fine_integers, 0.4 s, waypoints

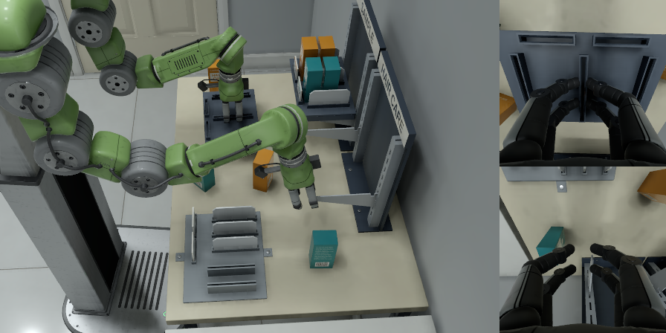R 573 -126 169, 24 4 -97, -14 99 0, 22, tips 19 -19 146, 18 19 147, -18 19 146, -18 -19 147. L 367 222 75, 0 0 -100, -16 99 0, 5, tips 18 11 146, 18 -11 146, -18 -10 146, -18 11 146. Base. Camera 501 -847 1158, -5 63 -78, 100 7 -1
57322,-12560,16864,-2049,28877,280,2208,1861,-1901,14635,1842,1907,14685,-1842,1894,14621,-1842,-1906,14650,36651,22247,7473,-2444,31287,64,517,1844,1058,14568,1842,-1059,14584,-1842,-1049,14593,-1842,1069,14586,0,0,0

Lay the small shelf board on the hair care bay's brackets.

45466,-16692,11853,-1916,28842,280,2222,1863,-1941,14648,1842,1901,14690,-1842,1927,14631,-1842,-1935,14660,42276,18718,18357,-2456,31288,67,0,1842,-2094,12537,1842,3215,11430,-1842,3207,11352,-1842,-3200,11358,16,4,0
